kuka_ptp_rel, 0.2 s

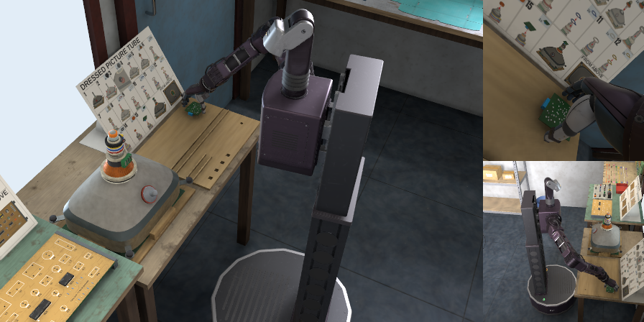R joints 75 69 -119 86 33 -22 78, 479 -415 734, 0 0 -100, 98 -20 0, 71, tips 13 -2 105, 18 81 105, 3 81 105, -11 81 103, -23 81 89. Torso joints 631. Base. Camera -118 1130 2067, 18 -69 -70, -96 -28 3

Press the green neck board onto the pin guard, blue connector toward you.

PTP_REL {A1 -0.78, A2 -0.21, A3 0.51, A4 -0.37, A5 -0.93, A6 0.09, A7 0.74}
GRIP(70.7)
